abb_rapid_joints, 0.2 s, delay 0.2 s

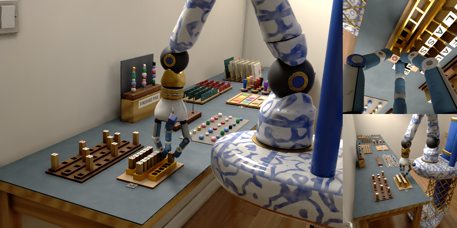R joints -32 17 -16 140 12 21 6, 346 87 55, 3 0 -100, 100 0 3, 14, tips 0 -25 147, 8 5 146, -8 5 147. Torso joints 519. Base. Camera -155 1070 482, 43 -86 -28, -89 -46 4
MoveAbsJ [-31.8,17.4,-15.8,140.4,12.1,21.3,5.8], vmax, fine, tool0;
g_MoveTo 13.6;
Set_thumb [0.0,-25.4,147.2];
Set_index [8.3,4.9,146.5];
Set_middle [-8.2,4.8,146.9];
Set_torso [518.9];
Set_base [0.0,0.0,0.0];

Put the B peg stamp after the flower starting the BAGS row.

MoveAbsJ [-32.0,17.1,-16.0,140.4,11.8,21.7,6.0], vmax, fine, tool0;
g_MoveTo 16.0;
Set_thumb [0.0,-28.0,147.2];
Set_index [8.7,5.0,146.6];
Set_middle [-8.1,5.0,147.1];
Set_base [-0.1,0.0,0.0];
